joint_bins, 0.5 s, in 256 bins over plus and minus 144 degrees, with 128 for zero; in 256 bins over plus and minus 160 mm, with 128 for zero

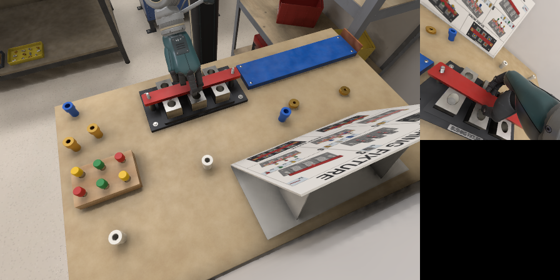R joints 79 75 -93 119 49 -55 59, 513 -265 917, 2 2 -100, 100 -1 2, 31, tips 15 23 124, 23 69 125, 6 69 125, -10 43 56, -22 42 51. Torso joints 693. Base. Camera 920 -376 1386, -43 17 -89, 37 93 0

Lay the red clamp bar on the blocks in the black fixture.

128 128 128 128 128 128 128 131 127 105 132 129 144 130 128 142 130 128 127 131 128 127 130 128 128 128 128
